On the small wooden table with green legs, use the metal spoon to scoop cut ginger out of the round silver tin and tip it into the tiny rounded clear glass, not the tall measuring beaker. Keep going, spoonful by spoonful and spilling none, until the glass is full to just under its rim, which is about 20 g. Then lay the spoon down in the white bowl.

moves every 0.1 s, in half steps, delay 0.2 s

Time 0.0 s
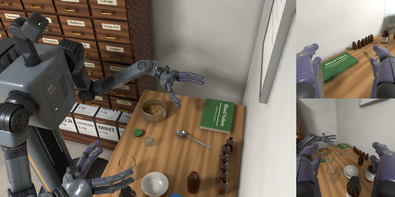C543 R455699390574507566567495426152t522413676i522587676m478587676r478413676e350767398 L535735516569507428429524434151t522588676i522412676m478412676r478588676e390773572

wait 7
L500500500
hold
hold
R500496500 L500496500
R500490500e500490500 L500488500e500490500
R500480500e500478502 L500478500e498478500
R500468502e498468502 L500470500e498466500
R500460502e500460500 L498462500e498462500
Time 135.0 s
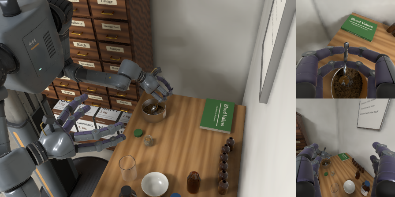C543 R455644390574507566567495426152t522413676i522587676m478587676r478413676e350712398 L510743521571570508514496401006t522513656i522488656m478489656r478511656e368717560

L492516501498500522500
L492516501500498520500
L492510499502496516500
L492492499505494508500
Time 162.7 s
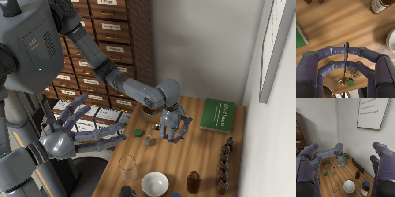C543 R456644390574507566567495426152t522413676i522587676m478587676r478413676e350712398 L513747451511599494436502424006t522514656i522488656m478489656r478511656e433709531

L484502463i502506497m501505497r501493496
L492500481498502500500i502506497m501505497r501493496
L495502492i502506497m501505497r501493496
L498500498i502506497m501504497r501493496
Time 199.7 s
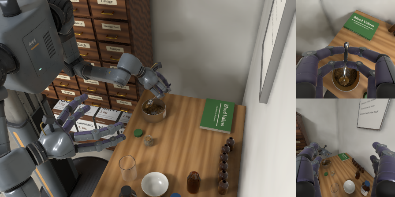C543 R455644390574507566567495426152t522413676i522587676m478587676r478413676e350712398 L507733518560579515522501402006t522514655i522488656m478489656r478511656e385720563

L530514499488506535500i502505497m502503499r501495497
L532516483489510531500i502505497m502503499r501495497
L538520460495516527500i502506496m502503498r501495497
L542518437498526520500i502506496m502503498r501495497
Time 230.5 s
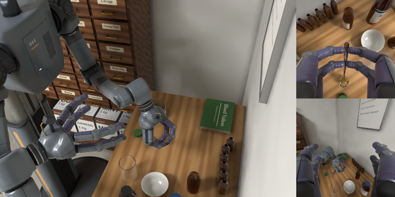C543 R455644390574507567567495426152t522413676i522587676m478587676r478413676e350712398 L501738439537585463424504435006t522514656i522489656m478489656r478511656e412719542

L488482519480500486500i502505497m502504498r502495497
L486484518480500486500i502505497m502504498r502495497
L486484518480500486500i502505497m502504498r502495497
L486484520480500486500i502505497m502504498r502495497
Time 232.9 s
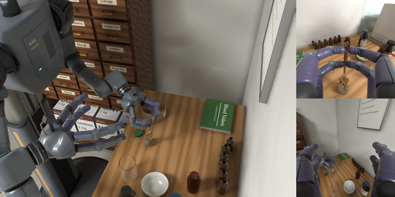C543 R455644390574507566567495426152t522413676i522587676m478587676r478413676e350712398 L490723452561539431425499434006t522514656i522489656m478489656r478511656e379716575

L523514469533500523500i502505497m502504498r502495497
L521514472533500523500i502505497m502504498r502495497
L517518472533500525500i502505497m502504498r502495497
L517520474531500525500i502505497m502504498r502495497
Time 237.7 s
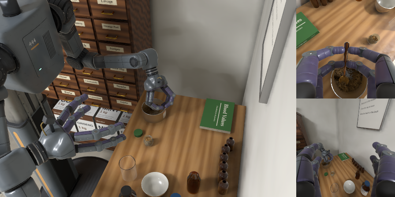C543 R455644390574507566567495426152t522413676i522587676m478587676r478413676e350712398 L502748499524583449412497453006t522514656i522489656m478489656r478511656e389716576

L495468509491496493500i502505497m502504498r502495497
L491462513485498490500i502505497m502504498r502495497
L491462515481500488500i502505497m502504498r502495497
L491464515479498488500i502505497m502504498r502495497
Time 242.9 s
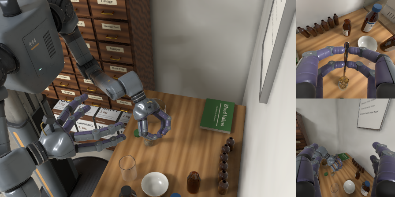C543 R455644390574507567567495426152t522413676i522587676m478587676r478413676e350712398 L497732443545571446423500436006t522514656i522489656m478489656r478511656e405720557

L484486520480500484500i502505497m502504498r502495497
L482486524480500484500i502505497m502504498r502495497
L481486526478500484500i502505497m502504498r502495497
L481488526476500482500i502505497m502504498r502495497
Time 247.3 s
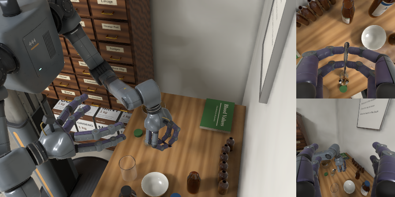C543 R455644390574507566567495426152t522413676i522587676m478587676r478413676e350712398 L502738437522595478423503436006t522514656i522489655m478489656r478511656e428712533

Li502504497m502503498r502496497
Li502504497m502503498r502496497
L500500500i502505497m502503498r502496497
L500500500500500502500i502505498m502503499r502496498
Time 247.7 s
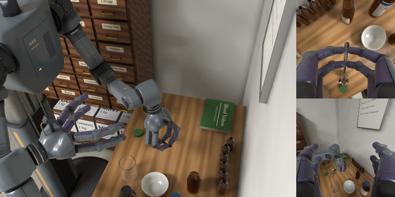C543 R455644390574507566567495426152t522413676i522587676m478587676r478413676e350712398 L502738437522595478423503436006t522514656i522489655m478489656r478511656e428712533

Li502505498m502503499r502496498e506498503
Li502505498m502503499r502496498
Li502505498m502503498r502496498
Li502504498m502503498r502496498
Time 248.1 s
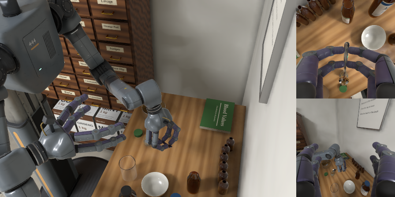C543 R455644390574507566567495426152t522413676i522587676m478587676r478413676e350712398 L502738437521595478423503436006t522514656i522489656m478489656r478511656e428712533

Li502504497m502503497r502496497
Li502504497m502503497r502496497
Li502504497m502503498r502496497
Li502505498m502503499r502496498
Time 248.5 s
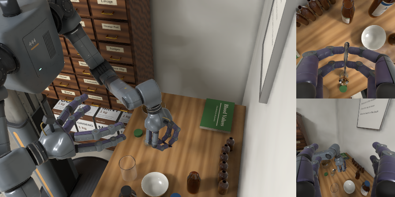C543 R455644390574507566567495426152t522413676i522587676m478587676r478413676e350712398 L502738437521595478423502436006t522514656i522489656m478489656r478511656e429711533

Li502505498m502503499r502496498
Li502505498m502503499r502496498
Li502505497m502503498r502496497
Li502505498m502503498r502496498
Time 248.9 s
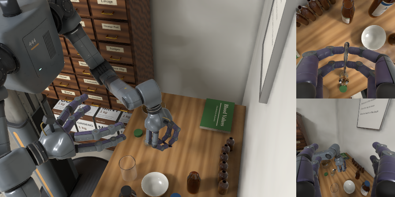C543 R455644390574507566567495426152t522413676i522587676m478587676r478413676e350712398 L502738437521595478423502436006t522514656i522489656m478489656r478511656e429711533

Li502505498m502503498r502496498
Li502504497m502503498r502496497
Li502504497m502503498r502496497
L498500502498500498500i502504497m502503498r502496497
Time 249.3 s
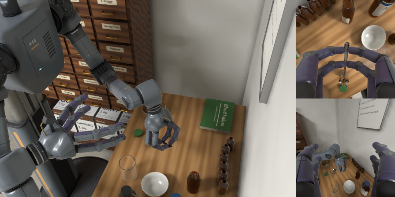C543 R455644390574507566567495426152t522413676i522587676m478587676r478413676e350712398 L502738437521595478423502436006t522514656i522489656m478489656r478511656e429711533

L498500504493500495500i502505498m502503498r502496498
L495500509485500490500i502505498m502503498r502496498
L491500515478500484500i502505498m502503498r502496498
L486496522474500481500i502504497m502503498r502496497
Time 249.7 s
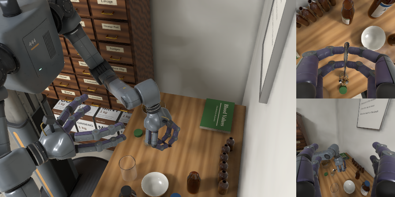C543 R455644390574507567567495426152t522413676i522587676m478587676r478413676e350712398 L502738437524594474423502436006t522514656i522489656m478489656r478511656e427712535

L484488524472500479500i502504497m502503498r502496497
L482480524469500477500i502504497m502503498r502496497
L481474526469500477500i502505498m502503498r502496498
L479474528469500477500i502505498m502503498r502496498
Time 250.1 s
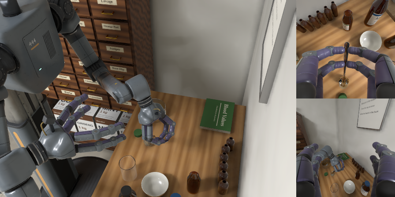C543 R455644390574507567567495426152t522413676i522587676m478587676r478413676e350712398 L500736441537582457423501436006t522514655i522489655m478489656r478511656e416717549

L477474531469500477500i502505498m502503498r502496498e430498580
L475476531469500477500i502505497m502503498r502496498e426492578
L477480533467500477500i502505497m502503498r502496498e419486571
L475484535467500477500i502505497m502503498r502496498e414482563
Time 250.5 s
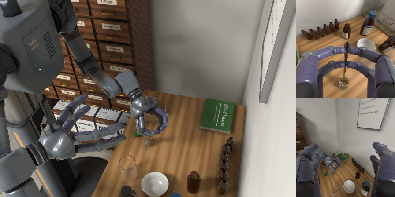C543 R455644390574507567567495426152t522413676i522587676m478587676r478413676e350712398 L495730446550563440423499436006t522514656i522489656m478489656r478511656e401719565

L474486537469498477500i502505497m502503498r502496498e411478555
L471490535469498477500t500497498i502505497m502503498r502496498
L471494535469500475500i502505497m502503498r502496498
L474498539469500475500i502505497m502503498r502496498
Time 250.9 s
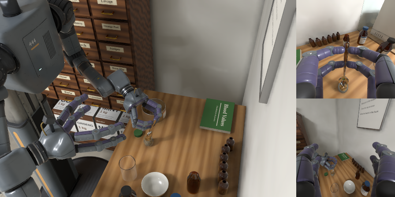C543 R455644390574507567567495426152t522413676i522587676m478587676r478413676e350712398 L490725454558538428423497436006t522514656i522489656m478489656r478511656e384715580

L472502539467500477500i502505497m502503498r502496498
L472506539467500477500i502505497m502503498r502496498
L472508539469498475500i502505497m502503498r502496498
L472512539469498477500i502505497m502503498r502496498
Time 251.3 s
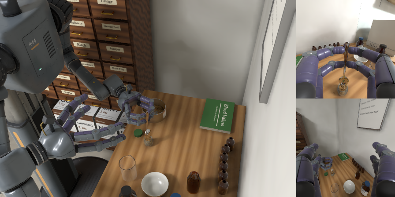C543 R455644390574507567567495426152t522413676i522587676m478587676r478413676e350712398 L484723461562510422422495437006t522514655i522489656m478489656r478511656e366709586

L474514537469500477500i502505497m502503498r502496498
L477514533472500479500i502505497m502503498r502496498
L483516528476498484500i502505497m502503498r502496498
L492512517485498491500i502505497m502503498r502497498
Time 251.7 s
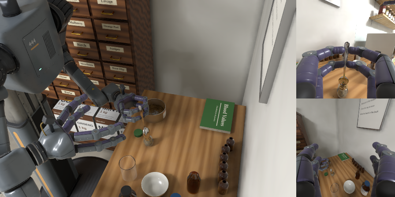C543 R455644390574507567567495426152t522413676i522587676m478587676r478413676e350712398 L477724470561482423421495438005t522514655i522489656m478489656r478510656e358705586

Li502504497m502503498r502497498
L500500498500500498500i502505497m502503498r502497498
Li502505497m502503498r502497498
Li502505497m502503498r502497498
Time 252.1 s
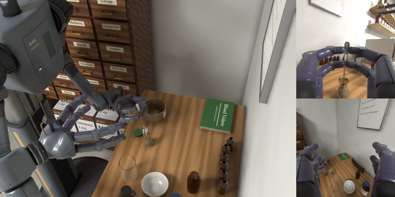C543 R455644390574507566567495426152t522413676i522587676m478587676r478413676e350712398 L476725473561471426422494438005t522514655i522489655m478489656r478510656e357706585

Li502505497m502503498r502496498
Li502505498m502503499r502496499
Li502505498m502503499r502496499
Li502505497m502503498r502497498
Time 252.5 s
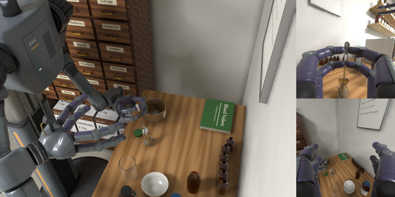C543 R455644390574507566567495426152t522413676i522587676m478587676r478413676e350712398 L475725473560471426422495438005t522514655i522489655m478489656r478510656e357706585

Li502505497m502503498r502497498
Li502505497m502503498r502497498
Li502505497m502503498r502497498
Li502505497m502503498r502497498
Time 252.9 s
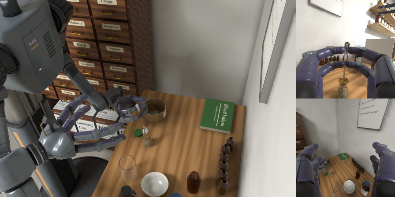C543 R455644390574507566567495426152t522413676i522587676m478587676r478413676e350712398 L475725473560471426422495438005t522514655i522489656m478489656r478510656e357706585

Li502505497m502503498r502497498
Li502505497m502503498r502497498
Li502505497m502503498r502496498
Li502505497m502503498r502496498
Li502505497m502503498r502496498
Li502505497m502503498r502497498
Li502505497m502503498r502497498
L502498500i502505497m502503498r502497498
L504496496504500504500i502505497m502503498r502496498
L509492489509500507500i502505497m502503498r502496498
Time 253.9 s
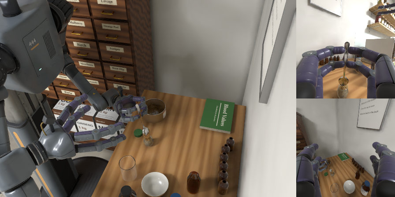C543 R455644390574507566567495426152t522413676i522587676m478587676r478413676e350712398 L475725473560471426422495438005t522514655i522489656m478489656r478510656e357706585

L516490480515500512500i502505497m502503498r502496498
L523484471522500516500i502505497m502503499r502497498
L527482465528500519500i502505497m502503499r502497498
L528486461531500523500i502505497m502503499r502496498
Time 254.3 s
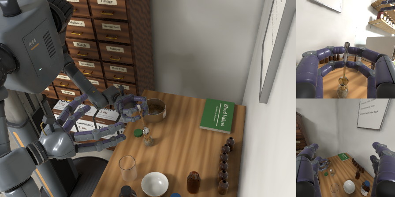C543 R455644390574507566567495426152t522413676i522587676m478587676r478413676e350712398 L478724470562479424422495438005t522514655i522489656m478489656r478510656e358706585

L528488461531500523500i502505497m502503499r502496498
L528492463531500523500i502505497m502503498r502496498
L528494463531500523500i502505497m502503498r502496498e574524498
L528498463531500523500i502505497m502503498r502497498e590524495
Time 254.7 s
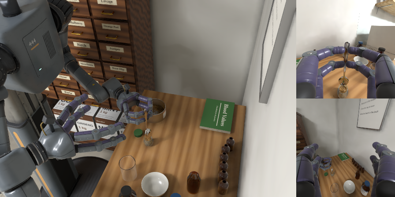C543 R455644390574507566567495426152t522413676i522587676m478587676r478413676e350712398 L484722462563506423423496437005t522514655i522489655m478489656r478510656e363708584

L529502465531500525500i502505497m502503498r502497498e595524482
L527508465531502525500i502505497m502503498r502497498e595524470
L525510465531502523500i502505497m502503498r502497498e594522460
L525512467531500523500i502505497m502503499r502497498
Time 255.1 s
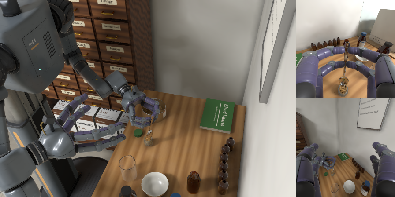C543 R455644390574507566567495426152t522413676i522587676m478587676r478413676e350712398 L490722454560534427424497436005t522513655i522489655m478489656r478510656e380714581

L523514467531500523500i502504497m502502499r502497498
L521514470531500523500i502504497m502502499r502497498
L519516474531500525500i502504498m502502499r502497499
L518516476531502525500i502505498m502502499r502497499
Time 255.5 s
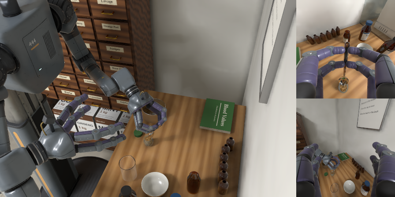C543 R455644390574507566567495426152t522413676i522587676m478587676r478413676e350712398 L495726447553556436424499435005t522513655i522489655m478489656r478510656e399718570

L518518476531502523500i502505498m502502499r502497499
L518522476533500523500i502504498m502502499r502497498
L518526476533500523500i502504497m502503498r502497498
L518526478531500523500i502504497m502503498r502497498e563474427
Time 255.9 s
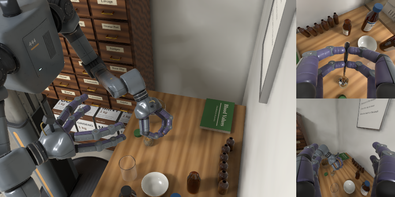C543 R455644390574507566567495426152t522413676i522587676m478587676r478413676e350712398 L499731441539579453423500436005t522513655i522489655m478489656r478510656e415718554

L516524482529498523500i502505497m502503498r502497498e557470432
L517518506527496523500i502505498m502503499r502497498
L521508552520488522500i502505498m502503499r502497498
L529500589512482517500i502505498m502503499r502497498
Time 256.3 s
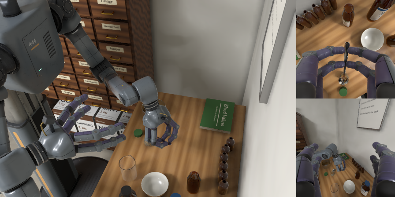C543 R455644390574507566567495426152t522413676i522587676m478587676r478413676e350712398 L503737437525593474424502436005t522513655i522489655m478489656r478510656e429712538

L531494603503478510500i502504498m502502499r502497498
L529492608498476504500i502504497m502502498r502497498e489510551
L529490606494476503500i502504497m502502498r502497498e484510558
L529488604492478497500i502504497m502503498r502497498
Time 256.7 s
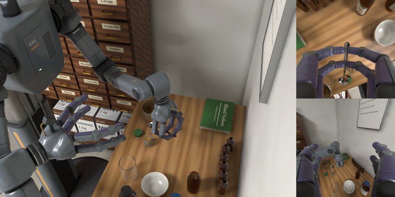C543 R455644390574507566567495426152t522413676i522587676m478587676r478413676e350712398 L508738454515598485432499427005t522513655i522489655m478490656r478510656e431711539

L527488602489478491500i502505498m502503498r502497498
L523486602484476486500i502505498m502503498r502497498
L519484603484476480500i502505498m502503498r502497498
L512484597483478476500i502504498m502503498r502497498
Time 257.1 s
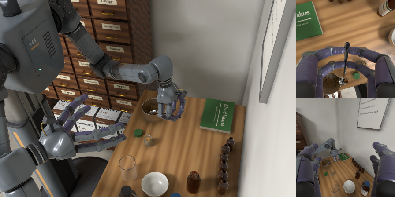C543 R456644390574507567567495426152t522413676i522587676m478587676r478413676e350712398 L514736476520596481445495416005t522513655i522489655m478489656r478510656e425714553

L507486588485480473500i502504498m502503498r502497498e419508569
L504490576487484473500i502504498m502503498r502497498
L500492558489486475500i502504498m502503499r502497498
L496494541492490481500i502504498m502503499r502497499
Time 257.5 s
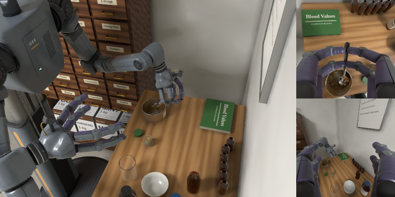C543 R455644390574507567567495426152t522413676i522587676m478587676r478413676e350712398 L518732498540588474459491409005t522513655i522489655m478489656r478510656e408717567

L497496524497494488500i502504498m502503499r502497499
L499498512499496494500i502504498m502503498r502497498
Li502504498m502503498r502497498
Li502504498m502503498r502497498
